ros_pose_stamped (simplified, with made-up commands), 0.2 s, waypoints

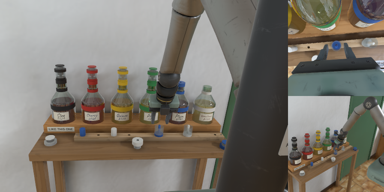R 556 82 830, 34 -1 -94, -3 -100 0, 49. Base. Camera -205 273 1228, 92 -14 -35, -13 -99 6
pose: {position: {x: 0.5561, y: 0.0820, z: 0.8298}, orientation: {x: 0.984, y: -0.016, z: 0.175, w: 0.001}}
gripper: {position: 0.0487}
base: {forward: 0.0000, left: 0.0000, turn_left: 0.000}

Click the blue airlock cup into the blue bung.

pose: {position: {x: 0.5561, y: 0.0820, z: 0.8108}, orientation: {x: 0.985, y: -0.016, z: 0.174, w: 0.002}}
base: {forward: 0.0000, left: -0.0001, turn_left: 0.000}
